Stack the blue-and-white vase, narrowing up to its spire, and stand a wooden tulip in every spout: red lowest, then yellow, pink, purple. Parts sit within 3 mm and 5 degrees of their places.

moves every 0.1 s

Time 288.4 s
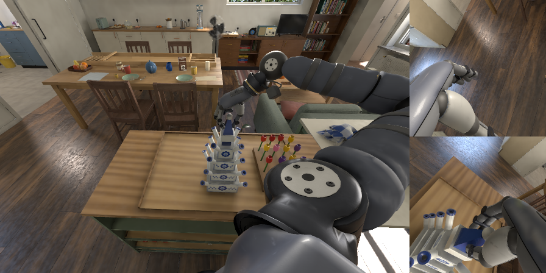C543 R521586359500600500400500503020t515528625i524563625m507564625r490543556l478542551e608541314 L363563261500600500572500431096t515512623i521394624m504394625r487393622l472396602e378558176 E454543

R500500500
hold
hold
R500500499502501500500
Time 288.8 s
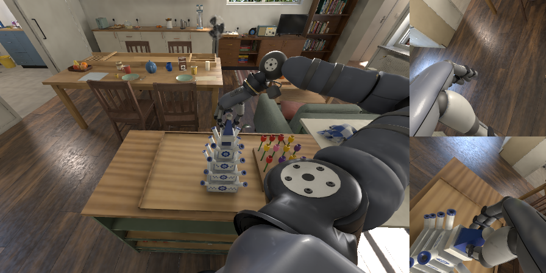C543 R521586359500600500400500503020t515528625i524563625m507564625r490543556l478542551e608542314 L363563261500600500572500431096t515512623i521394624m504394625r487393622l472396602e378559176 E454543

R499502499503501501500
R500504499
R500506500501500500500
R500508500
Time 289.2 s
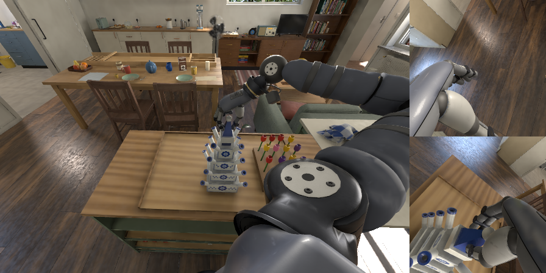C543 R521588359499600503400499504020t515528625i524563625m507564625r490543556l478542551e609541313 L363563261500600500572500431096t515512623i521394624m504394625r487393622l472396602e378559176 E454543

R500510500
R500510500
R500509499
R500507499
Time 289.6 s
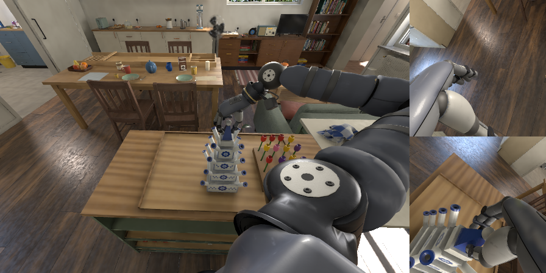C543 R521593359500600503400500504020t515528625i524563625m507564625r490543556l478542551e609541313 L363563261500600500572500431096t515512623i521394624m504394625r487393622l472396602e378559176 E454543

R500504500
R500502500
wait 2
Rt501514496i499494498m499492497
R500499500t501500500i500499500m500499500
